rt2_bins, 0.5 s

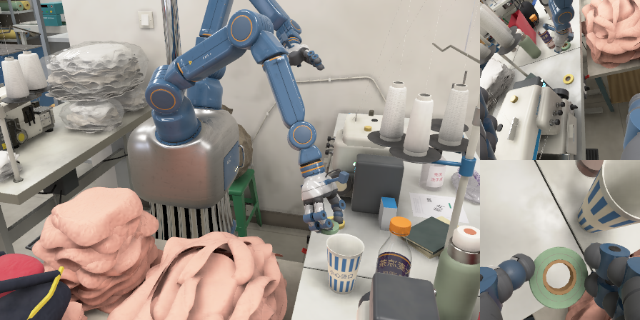R 559 -409 109, 41 -36 -84, -49 -86 13, 43, tips 0 -33 116, 15 29 117, -16 34 118. L 399 48 371, 31 -84 -45, -90 -11 -42, 115, tips 0 72 116, 15 -71 117, -15 -71 117. Camera 597 -1296 670, -26 87 -42, 96 28 -2

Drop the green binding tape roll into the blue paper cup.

0 146 75 174 128 128 151 194 128 128 128 128 128 128 128 128 128 128 128 128 128 128 128 0 128 128 128 128 128 128 128 128 128
